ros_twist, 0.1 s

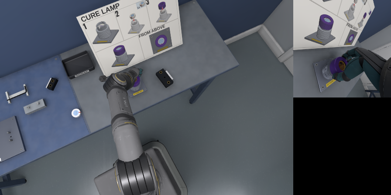R 459 -157 76, 0 1 -100, 47 -88 -1, 46, tips 11 11 104, 19 69 105, 4 69 105. Base. Camera 136 -56 904, 26 -13 -96, -47 -89 0

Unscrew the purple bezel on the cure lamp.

twist: {linear: {x: 0.000, y: 0.000, z: 0.000}, angular: {x: -0.02, y: -0.01, z: 1.20}}
gripper: {position: 0.031}
thumb: {thumb_x: 0.006, thumb_y: -0.012, thumb_z: 0.005}
index: {index_x: 0.000, index_y: 0.000, index_z: 0.000}
middle: {middle_x: 0.000, middle_y: 0.000, middle_z: 0.000}
cmd_vel: {linear: {x: 0.000, y: 0.000}, angular: {z: 0.00}}
